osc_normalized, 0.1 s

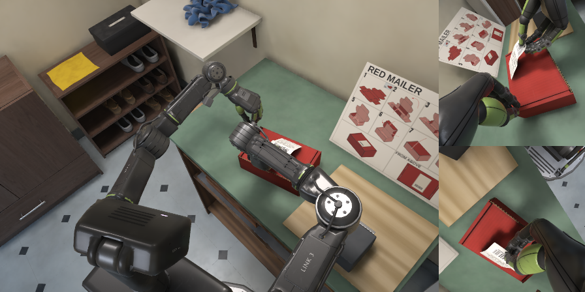R 547 16 149, 86 -5 -50, -50 -3 -86, 0, tips 15 43 123, 21 54 125, 4 54 125, -12 49 122, -27 51 109. L 615 160 137, 0 -2 -100, -19 98 -2, 0, tips 15 -43 124, 22 -52 126, 4 -50 125, -13 -51 121, -28 -53 109. Base. Camera 16 -304 1025, 41 45 -79, 56 -81 -17

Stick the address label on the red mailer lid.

[-0.014, 0.001, -0.035, 0.000, 0.000, 0.000, 0.99, 0.000, 0.000, 0.000, 0.000, 0.000, 0.000, 0.000, 0.000, 0.000, 0.000, 0.000, 0.000, 0.000, 0.000, 0.000, 0.000, 0.000, 0.000, 0.000, 0.000, 0.000, 1.00, 0.000, 0.000, 0.000, 0.000, 0.000, 0.000, 0.000, 0.000, 0.000, 0.000, 0.000, 0.000, 0.000, 0.000, 0.000, 0.000, 0.000, 0.000]
